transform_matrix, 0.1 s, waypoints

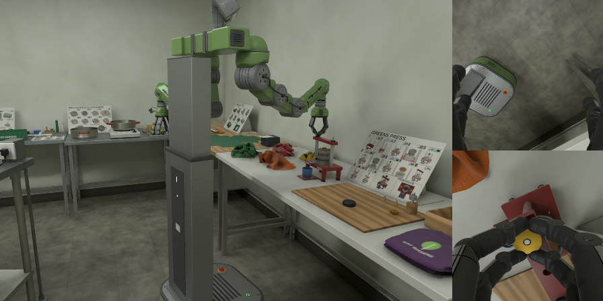R 662 -46 232, -1 0 -100, 79 -61 -1, 0, tips 20 -6 144, 18 8 144, -18 8 145, -18 -8 145. L 5 618 201, 0 0 -100, 81 59 0, 126, tips 18 74 147, 18 -74 147, -18 -74 147, -18 74 147. Base. Camera -751 -1316 530, 52 82 -22, 85 -53 1
right matrix: 0.611 0.792 -0.008 0.662 0.792 -0.611 0.003 -0.046 -0.002 -0.008 -1.000 0.232; gripper: 0.000; thumb: 0.020 -0.006 0.144; index: 0.018 0.008 0.144; middle: -0.018 0.008 0.145; ring: -0.018 -0.008 0.145
left matrix: -0.593 0.805 -0.001 0.005 0.805 0.593 0.000 0.618 0.001 -0.001 -1.000 0.201; gripper: 0.126; thumb: 0.018 0.074 0.147; index: 0.018 -0.074 0.147; middle: -0.018 -0.074 0.147; ring: -0.018 0.074 0.147
base: 0.000 0.000 0.000

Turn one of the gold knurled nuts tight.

right matrix: 0.607 0.795 -0.007 0.662 0.795 -0.607 0.004 -0.046 -0.001 -0.008 -1.000 0.234; thumb: 0.019 -0.002 0.142; index: 0.018 -0.001 0.140; middle: -0.018 -0.003 0.140; ring: -0.018 0.003 0.139
left matrix: -0.591 0.807 -0.005 0.005 0.807 0.591 0.000 0.618 0.003 -0.003 -1.000 0.201
